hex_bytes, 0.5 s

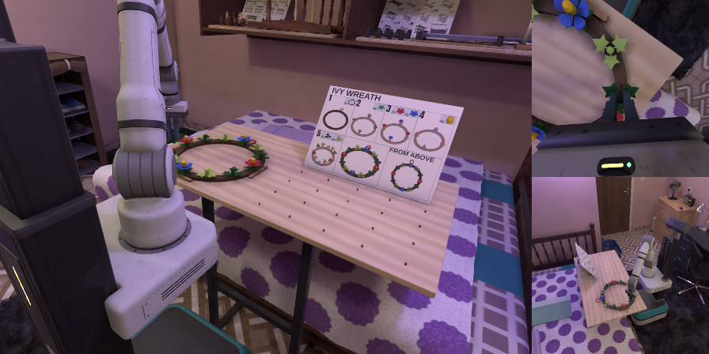R -315 407 1044, 0 100 0, -100 0 -2, 12. Base. Camera 506, 2 47 88, 100 -4 0

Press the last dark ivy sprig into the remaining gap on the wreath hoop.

7FD8128438087FF7D8FFF800800800
